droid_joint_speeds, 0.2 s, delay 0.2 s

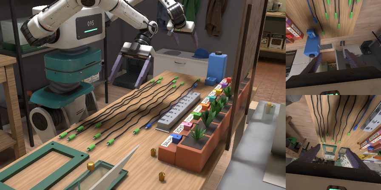R joints 125 2 -130 90 116 -101 -19, 429 -189 1025, -6 -70 -71, 100 -8 0, 111. L joints 129 29 -132 93 91 -102 -46, 500 369 1080, 5 70 -71, -100 7 0, 96. Torso joints 362. Base. Camera 943 -1114 1412, -39 84 -38, 90 43 2

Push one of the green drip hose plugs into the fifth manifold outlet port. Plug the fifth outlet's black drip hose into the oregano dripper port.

[-0.43, -0.10, -0.16, -0.70, -0.24, 0.06, -0.39, 0.76, -0.50, -0.10, 0.06, -0.46, -0.24, 0.18, -0.08, 0.84, 0.004, 0.000, 0.000, 0.00]
